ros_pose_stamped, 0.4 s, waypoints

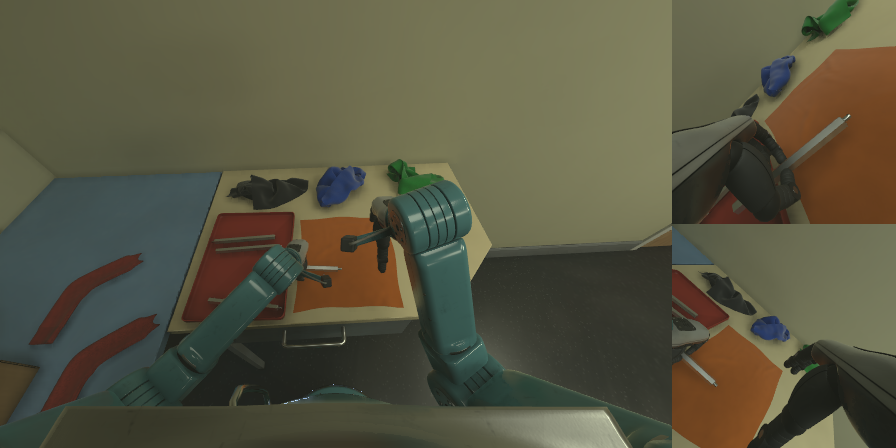R 401 -85 1024, 0 0 -100, 100 0 0, 96, tips 15 -12 123, 21 106 124, 4 106 125. L 436 89 838, 0 0 -100, -100 -1 0, 3, tips 17 -34 106, 18 -58 107, 6 -45 63. Base. Head 0 52. Camera 121 0 1427, 62 0 -78, 0 -100 0
right_pose: {position: {x: 0.4006, y: -0.0848, z: 1.0242}, orientation: {x: 0.707, y: 0.707, z: 0.000, w: 0.000}}
right_gripper: {position: 0.0960}
right_thumb: {thumb_x: 0.0150, thumb_y: -0.0120, thumb_z: 0.1231}
right_index: {index_x: 0.0212, index_y: 0.1056, index_z: 0.1243}
right_middle: {middle_x: 0.0040, middle_y: 0.1063, middle_z: 0.1253}
left_pose: {position: {x: 0.4361, y: 0.0890, z: 0.8378}, orientation: {x: 0.711, y: -0.703, z: 0.000, w: 0.000}}
left_gripper: {position: 0.0027}
left_thumb: {thumb_x: 0.0175, thumb_y: -0.0336, thumb_z: 0.1061}
left_index: {index_x: 0.0184, index_y: -0.0580, index_z: 0.1074}
left_middle: {middle_x: 0.0063, middle_y: -0.0446, middle_z: 0.0626}
base: {forward: 0.0000, left: 0.0000, turn_left: 0.000}
head: {pan: 0.001, tilt: 0.900}

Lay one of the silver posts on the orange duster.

right_pose: {position: {x: 0.4004, y: -0.0850, z: 1.0240}, orientation: {x: 0.707, y: 0.707, z: 0.000, w: 0.000}}
left_pose: {position: {x: 0.4404, y: 0.0107, z: 0.8354}, orientation: {x: 0.714, y: -0.700, z: 0.000, w: 0.000}}
left_gripper: {position: 0.0000}
left_thumb: {thumb_x: 0.0194, thumb_y: -0.0386, thumb_z: 0.1041}
left_index: {index_x: 0.0194, index_y: -0.0530, index_z: 0.1054}
left_middle: {middle_x: 0.0063, middle_y: -0.0446, middle_z: 0.0625}
base: {forward: 0.0001, left: -0.0001, turn_left: 0.000}
head: {pan: 0.001, tilt: 0.899}
